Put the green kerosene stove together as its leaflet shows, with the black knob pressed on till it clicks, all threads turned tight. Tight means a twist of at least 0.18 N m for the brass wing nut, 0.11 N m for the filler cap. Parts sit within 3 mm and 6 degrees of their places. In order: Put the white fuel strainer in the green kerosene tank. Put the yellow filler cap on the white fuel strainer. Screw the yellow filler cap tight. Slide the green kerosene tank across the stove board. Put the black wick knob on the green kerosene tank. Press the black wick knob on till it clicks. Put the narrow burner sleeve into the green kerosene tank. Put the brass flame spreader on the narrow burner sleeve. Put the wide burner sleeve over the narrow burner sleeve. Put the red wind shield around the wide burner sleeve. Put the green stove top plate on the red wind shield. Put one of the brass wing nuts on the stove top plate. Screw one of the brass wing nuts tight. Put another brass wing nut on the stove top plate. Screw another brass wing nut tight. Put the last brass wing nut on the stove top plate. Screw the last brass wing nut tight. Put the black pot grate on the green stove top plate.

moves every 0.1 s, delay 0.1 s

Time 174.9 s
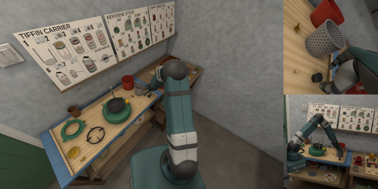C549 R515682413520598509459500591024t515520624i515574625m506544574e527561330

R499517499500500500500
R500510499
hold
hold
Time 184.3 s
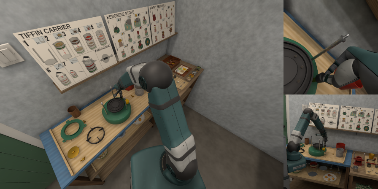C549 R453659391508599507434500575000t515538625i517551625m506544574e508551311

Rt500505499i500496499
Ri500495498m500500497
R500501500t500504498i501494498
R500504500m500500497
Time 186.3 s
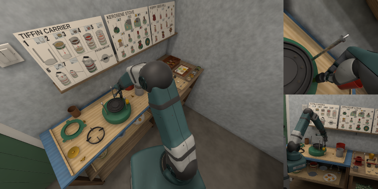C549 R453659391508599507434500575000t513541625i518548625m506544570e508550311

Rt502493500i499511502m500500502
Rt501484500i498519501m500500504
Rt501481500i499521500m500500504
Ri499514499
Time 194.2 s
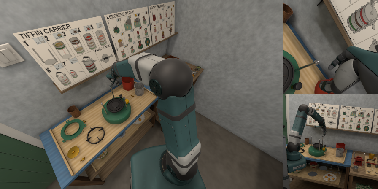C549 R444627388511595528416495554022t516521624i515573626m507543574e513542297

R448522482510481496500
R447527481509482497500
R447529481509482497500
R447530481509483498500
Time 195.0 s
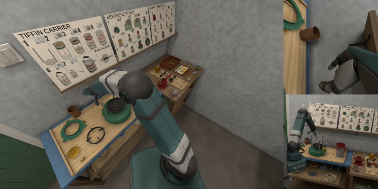C549 R401648375498583556400495504022t516521624i515573626m507543574e490556303

R448530480510485499500
R448530481510486499500
R451529482510486500500
R455527483509488500500
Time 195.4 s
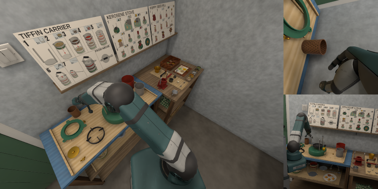C549 R380660368487574566401498483022t516521624i515573626m507543574e477569304

R465521486507491500500
R476515489505493500500
R488507494
R495502497501499501500
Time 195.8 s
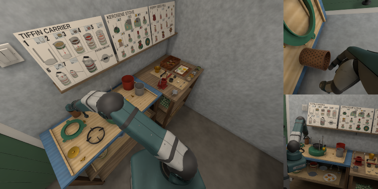C549 R369666364481569570404501473022t516521624i515573626m507543574e470577303

hold
hold
hold
Rt499497501i500505501m499500505
Rt499487502i502515502m499505523
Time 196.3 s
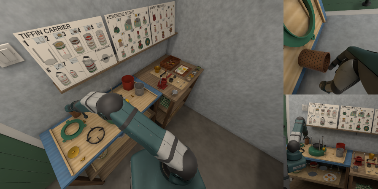C549 R369666364480569570404500473022t516521624i515573626m507543574e470577303

Rt499476501i506526500m498528544
Rt500473498i507526498m499552544
Rt501479497i506517497m500555528
Ri504509498m503533508
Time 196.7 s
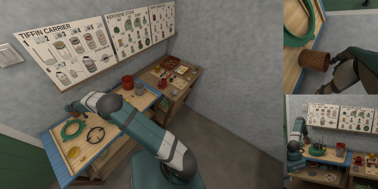C549 R369666364480569570404500473079t515496625i521601626m504578623e470577303

Rm502518500
hold
hold
hold
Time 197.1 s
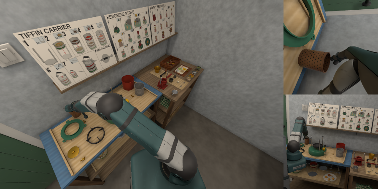C549 R369666364480569570404500473096t516488623i524605625m506605626e470577303

hold
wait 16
R489502496500498500500t500504501i500497501m500498500
R478505492500497500500t500510502i500495501m500489500
R475509492500497500500
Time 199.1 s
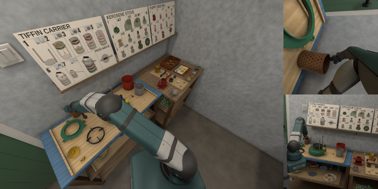C549 R364667362479569570404500471095t516492624i524601626m506603625e468581303

R480512493500498500500m500495500
R490517496m500498500
R497521498500499499500i503501499
R502518500t499499500i504503499m500499500
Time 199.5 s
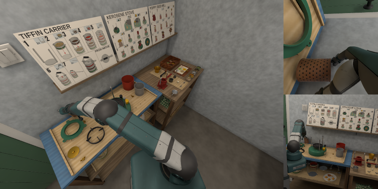C549 R357671360476568569405498469087t516498625i518603625m506596625e464587303

R504514502t500506501i505497501m500497500
Rt500513501i501499500m500493500
Rt500519501i500496501m500491500
Rt500496499i501504498m500502500
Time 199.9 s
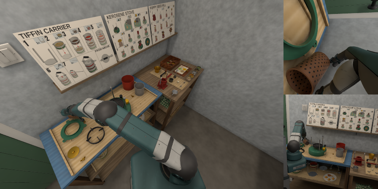C549 R359674360478569569405500469068t515509626i523593628m506590625e464588303

Ri501506498
Rt500494499i501506498m500495500
Rt500499499i500505498m500495500
hold
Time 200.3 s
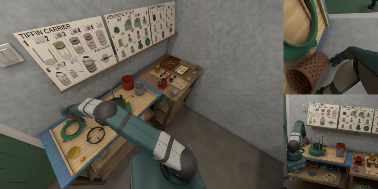C549 R359674361478569569405500469073t515503625i524595627m506588626e464588303

Rt500502500i500507498m500495500
Rt500504500i501509498
Rm500495500
Rm500495500
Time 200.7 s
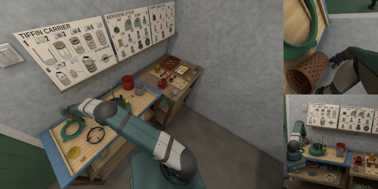C549 R359674361478569569405500469072t515506625i524602626m506583626e464588303

Rt500503500m500495500
Rt500503500m500495500
Rm500494500
Rt500503500m500494500
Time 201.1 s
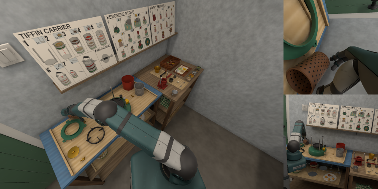C549 R359674361478569569405500469067t516509625i524604625m506577626e464588303

Rm500494500
Rt499503500m500494500
Rt499503500m500494500
Rt500503500m500494500
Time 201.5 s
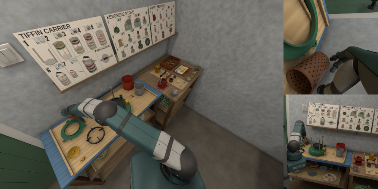C549 R359674361478569569405500469060t515512625i524604625m506569626e464588303

Rt500503500m500494500
Rt500503500m500494500
Rt500503500m500494500
Rt500503500m500494500
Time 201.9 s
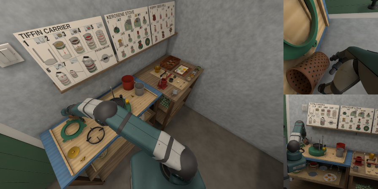C549 R359674361478569569405500469053t515515625i524604625m506562626e464588303

Rt500503500m500494500
Rt500503500m500494500
Rt500504500m500494500
Rt500504500m500494499
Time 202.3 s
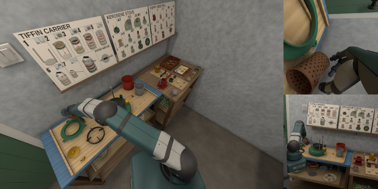C549 R359674361478569569405500469046t515519625i524604625m506555626e464588303

Rt500504500
Rt500504500
Rt500504500
Rt500505500
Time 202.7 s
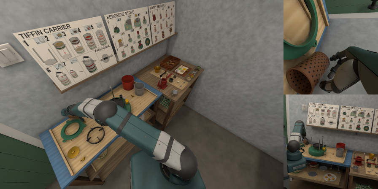C549 R359674361478569569405500469039t515523625i524604625m506551625e464588303

Rt500505500
Rt500505499
Rt500505499
Rt500504500
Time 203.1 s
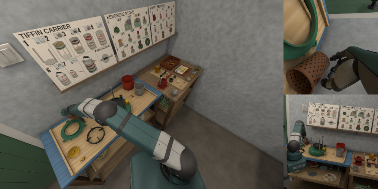C549 R359674361478569569405500469033t515529624i524604625m506551625e464588303

hold
Rt500502500
Rt500503500
Rt499504500
hold
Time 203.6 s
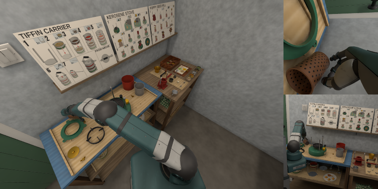C549 R359674361478569569405500469029t515533624i524604625m506551625e464588303

Rt500503500
Rt500503500
Rt500504500
hold
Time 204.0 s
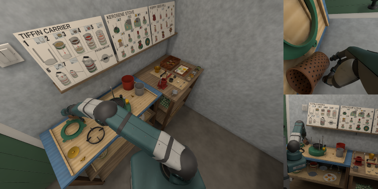C549 R359674361478569569405500469025t515537625i524604625m506551625e464588303

Rt500504500
Rt500504500
Rt500504500
Rt500503498i499496501m500498499
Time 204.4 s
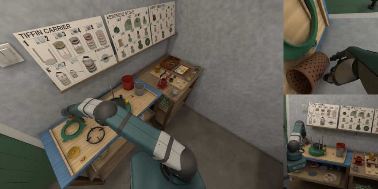C549 R359674361478569569405500469021t515541625i524604625m506551625e464588303

Rt501509496i499492502m500495498
Rt500502500i500494500m500499500
Rt499500501
Rt499500501i500499499
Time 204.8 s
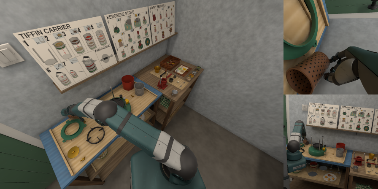C549 R359674361478569569405500469016t516542625i524596626m506551625e464588303

Ri500497500
Ri500495500
hold
Ri500496500
Ri500496500
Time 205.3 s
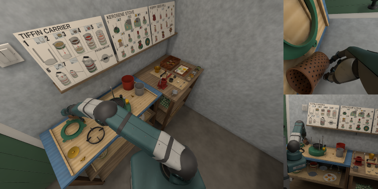C549 R359674361478569569405500469014t516542625i524591626m506551626e464588303

Rt499500500i500495500
Ri500496500
Ri500496500
Ri500495500
Rt500500499
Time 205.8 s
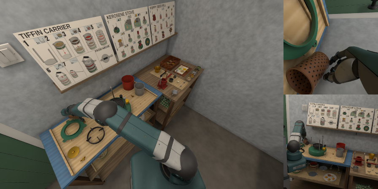C549 R359674361478569569405500469011t515542625i524585625m506551626e464588303

Rt500484499i500484500m500520501
Rt500473500i500497500m501530500
Rt500464500i500512500m500534500
Rt500469500i500521500m500528499
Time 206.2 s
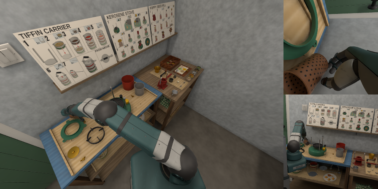C549 R359674361478569569405500469046t516518625i524580626m507578626e464588303

Rm500518499
Ri500506499
hold
hold
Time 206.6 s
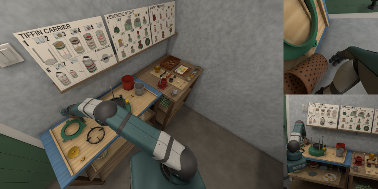C549 R359674361478569569405500469082t515499625i524595625m507595625e464588303

hold
hold
R500491500
R502482500
R509479503500501500500
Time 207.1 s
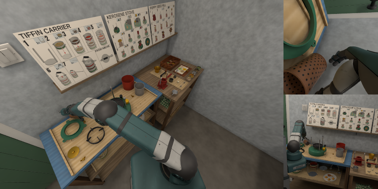C549 R359670360478569569405500469082t516499625i524595625m507596625e465586302

R518482506500502500500
R522490507500502500500
R521497507500502500500
R514501505
